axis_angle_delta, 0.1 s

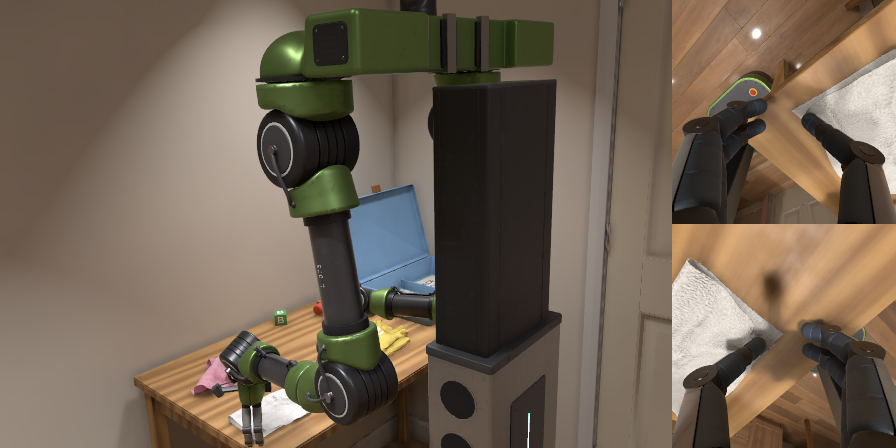R 379 -111 31, 0 0 -100, -72 -69 0, 36, tips 0 -27 145, 12 25 147, -12 26 147. L 385 145 31, 0 0 -100, 72 -70 0, 35, tips 0 27 145, 12 -25 147, -12 -26 147. Base. Camera -572 842 782, 68 -70 -24, -73 -69 -5

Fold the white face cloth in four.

right position: 0.1 -0.2 1.2; rotation: 0.00 0.01 1.00 3.9; gripper: 3.8; thumb: 0.0 -0.1 0.0; index: 0.0 0.0 0.0; middle: 0.0 0.1 0.0
left position: 0.0 -0.1 1.2; rotation: 0.00 0.01 -1.00 3.9; gripper: 3.7; thumb: 0.0 0.0 0.0; index: 0.0 -0.1 0.0; middle: 0.0 0.0 0.0
base: 0.0 0.0 0.0
